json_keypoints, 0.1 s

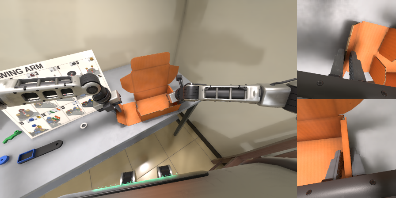R 486 -201 27, 62 10 -78, 28 -96 10, 18. L 407 113 50, 6 -21 -98, 19 -96 22, 12. Base. Head -8 52. Camera 110 -9 494, 62 -9 -78, -14 -99 0
{"right": {"points": [411.7, -213.0, 120.3, 480.3, -182.8, 24.7, 490.9, -219.0, 28.4]}, "left": {"points": [399.7, 138.3, 166.7, 409.6, 97.6, 53.1, 403.5, 128.3, 46.1]}, "base": [0.0, 0.0, 0.000], "head": [-0.139, 0.901]}

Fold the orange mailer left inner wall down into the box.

{"right": {"points": [406.7, -204.7, 97.3, 479.2, -176.7, 4.2, 488.5, -210.9, 8.0]}, "left": {"points": [400.3, 115.4, 182.4, 416.3, 67.9, 72.1, 410.0, 98.4, 62.9]}, "base": [0.1, -0.5, -0.001]}
